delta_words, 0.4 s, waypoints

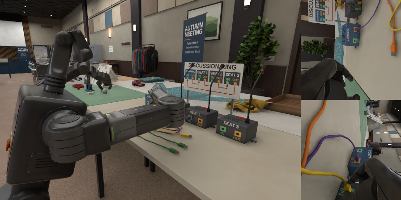R 70 322 1047, 56 69 46, -59 -6 80, 4, tips 14 32 124, 16 56 125, 6 46 62, -10 44 55, -22 42 51. L -304 205 1151, -12 75 65, -98 0 -18, 19, tips 15 -23 124, 16 -71 125, 6 -43 74, -10 -40 66, -22 -39 60. Base. Camera 365, 0 24 97, 100 0 0

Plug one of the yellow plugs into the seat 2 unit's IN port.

R right 5 down 2 away 6 tipnear 1 cw 1 close 4t502515496i502487495m500500500r500500500l500500500 L right 0 close 1t500500500i500500500m500500499r500500499l501499499 B500500500
